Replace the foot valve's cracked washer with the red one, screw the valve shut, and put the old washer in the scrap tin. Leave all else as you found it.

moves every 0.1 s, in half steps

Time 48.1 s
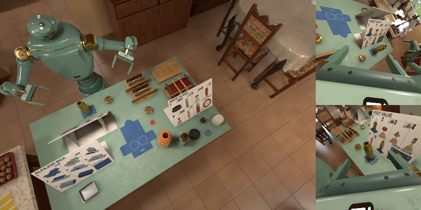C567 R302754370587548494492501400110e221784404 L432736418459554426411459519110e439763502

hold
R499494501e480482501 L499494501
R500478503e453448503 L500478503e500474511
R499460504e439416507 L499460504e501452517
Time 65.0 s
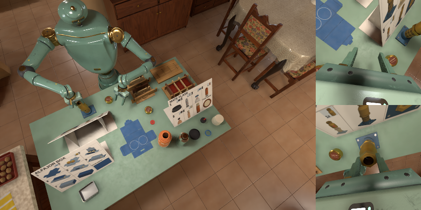C567 R347784371499600500417499444042e282717401 L425785375470584454416500555062e487754455

R496498504501378499500
R496498504501378499500
R494498503501376499500
R494498503501376499500
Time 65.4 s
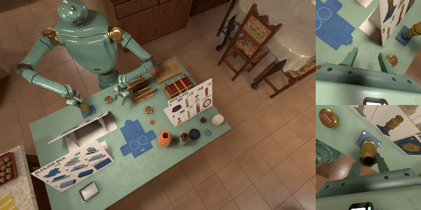C567 R347784371500600499491499400042e283712401 L426785375470584454416500555062e487754455

R496498502501376499500
R496498502503376500500
R494496500503378500500
R494496500501376499500
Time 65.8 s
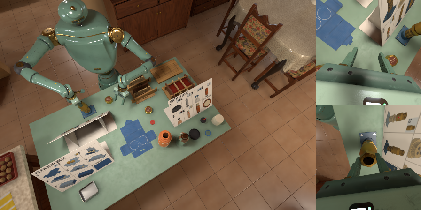C567 R347784371500600499564499423042e284708400 L425785375470584454416500555062e487754454

R494494500501378499500
R496492499500386500500
R496492499500400500500
R497492500500438500500
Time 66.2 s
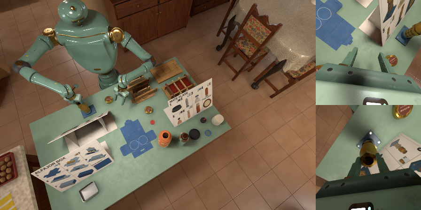C567 R347784371500600500600500506042e285705400 L425785375470584454416500555062e487754454

hold
hold
R497492500500500500500
hold
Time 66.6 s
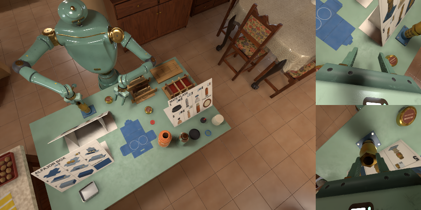C567 R347784371500600500599500516042e285705400 L425785375470584454416500555062e487754454

hold
R497496500500502500514
R497500500500508500500
R497500500500542500500
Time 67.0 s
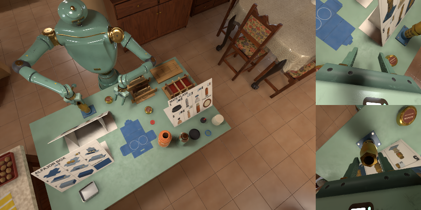C567 R347783371500600500599500516056e285705400 L425784375470584454416500555062e487754454

R500502500500580500500
R503500500499606501500
R500498500499618501500
R499498501499624501500
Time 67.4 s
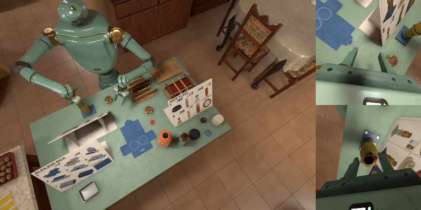C567 R347784371500600500586500448056e284707400 L425785375470584454416500555062e487754454

R499500501500624500500e490524502
R500500500500622500500
R500500500500624503500
R501500501500624503500
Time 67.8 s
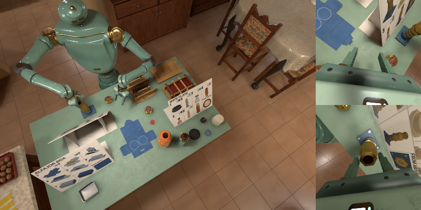C567 R346784371500600500513500401056e283711401 L425785375470584454416500555062e487754455

R501498501499624501500
R499500501499624501500
R499500501499624501500
R500498500499622501500
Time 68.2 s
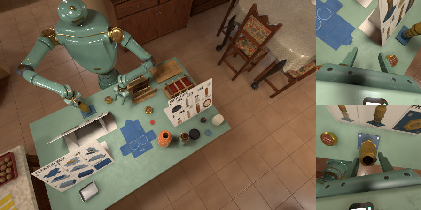C567 R347784371500600500430500429056e282716401 L425785375470584454416500555062e487754455

R501498501499622501500
R500500503500624500500
R499500501500624500500
R500500500500622503500e500532503
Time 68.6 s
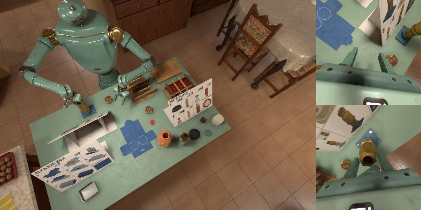C567 R347784371500600500400500499056e281720401 L425785375470584454416500555062e487754455

R500500500500622503500
R500500500499624501500
R499498501499624501500
R499498501499624501500
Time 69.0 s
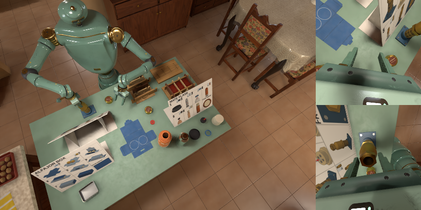C567 R347784371500600500445500584056e281727402 L425785375470584454416500555062e487754454

R501500501501620501500
R501500501501606501500
R500500500500588500500
R500500500499560501500
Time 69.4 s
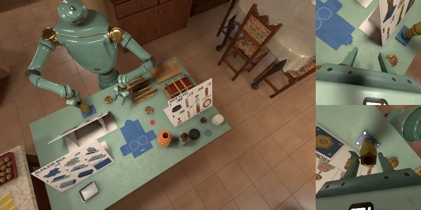C567 R347784371500600500512500599056e282732403 L425785375470584454416500555062e487754454

R499500501499536501460
R500498500500516500460
R500498500500506500460
R500498500500500500490
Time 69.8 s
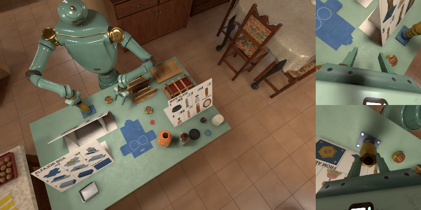C567 R347784371500600500536500593042e282733403 L425785375470584454416500555062e487754454

R500498500500492500490
R500498500500456500490
R500498500501416499500
R500496500501390499500
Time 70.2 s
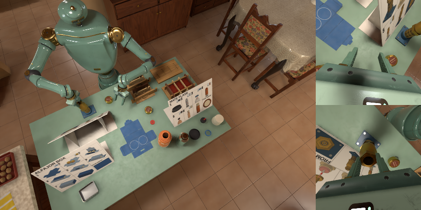C567 R347784371500600500506500600042e282731403 L425784375470584454416500555062e487754454

R499496501501382499500
R499496501501378499500
R499498501501376499500
R500498503501376499500
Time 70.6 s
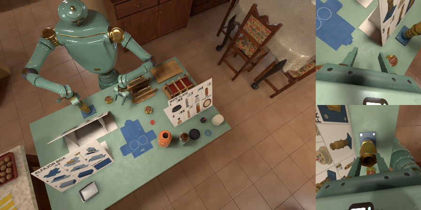C567 R347784371500600500427500569042e281725402 L425785375470584454416500555062e487754454

R500498503501378499500
R499498504501376499500
R497498503500376497500
R497498503500376497500
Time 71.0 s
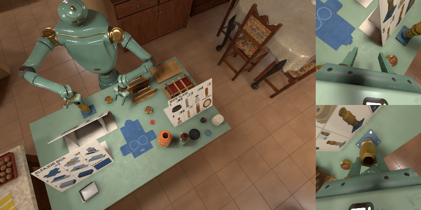C567 R347784371500600500401500485042e282719401 L426785375470584454416500555062e487754454

R497498503501378499500
R497498503501378499500
R497498503501376499500
R496498504501376499500
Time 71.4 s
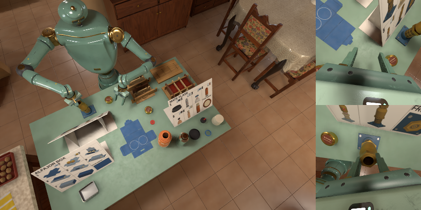C567 R347784371499600499449499414042e283714401 L426785375470584454416500555062e487754455

R494498503501378499500
R494498503501378499500
R496498502501376499500
R496496502501378499500
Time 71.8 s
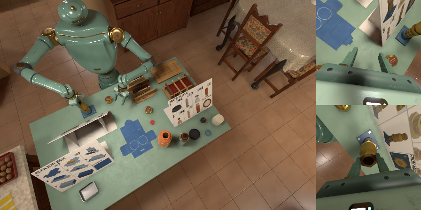C567 R347784371500600499525499403042e283709400 L426785375470584454416500555062e487754454

R496496502501376499500
R494494500501376499500
R494492500500378500500
R496492499500386500500
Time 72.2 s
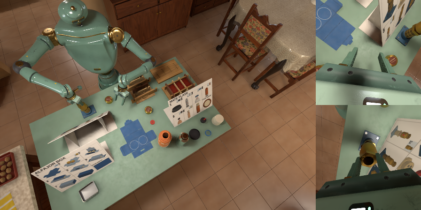C567 R347783371500600500591500459042e284706400 L425785375470584454416500555062e487754454

R497490500500402500500
R497490500500438500500
hold
R497490500500496500500
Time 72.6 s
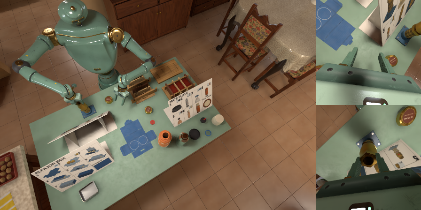C567 R347783371500600500599500516042e285704400 L425785375470584454416500555062e487754454

hold
hold
R497494500500502500514
R497498500500508500500
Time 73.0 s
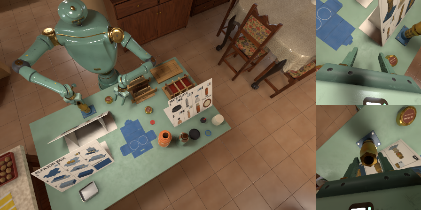C567 R347783371500600500599500516056e285704401 L425784375470584454416500555062e487754454

R499502501500542500500
R500502500500580500500
R500500500500606500500e492520500
R501500501500618503500
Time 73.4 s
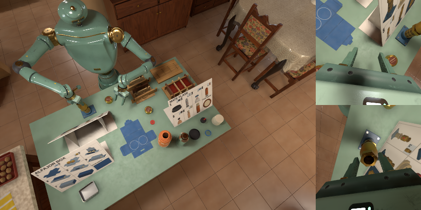C567 R347783371500600500595500468056e284706401 L425785375470584454416500555062e487754454

R500500503500622503500
R500500500499624501500
R500498500499624501500
R499500501499624501500
